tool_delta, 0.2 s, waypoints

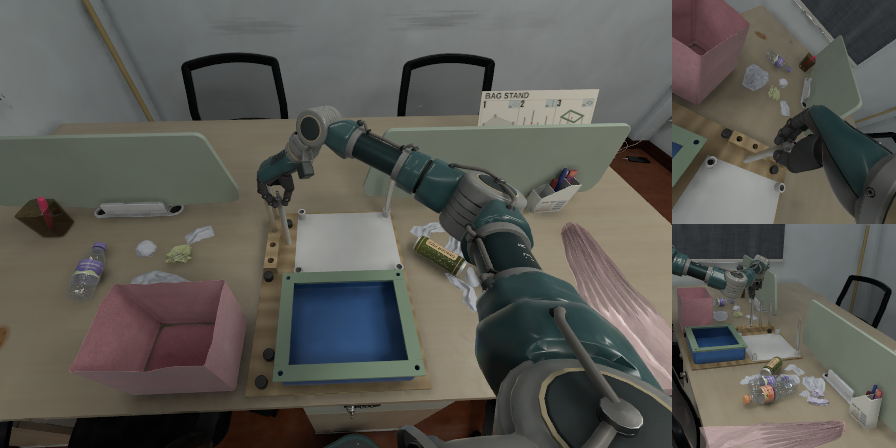R -137 486 493, -1 100 2, -100 -1 5, 8, tips 15 35 125, 24 56 125, 6 60 126, -9 40 62, -21 40 56. Base. Head -24 49. Camera 1469, 0 76 65, 100 0 0

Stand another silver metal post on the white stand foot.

R507447494500500499492t500506498i500499500m500496499r500500500l500500500 B500500500
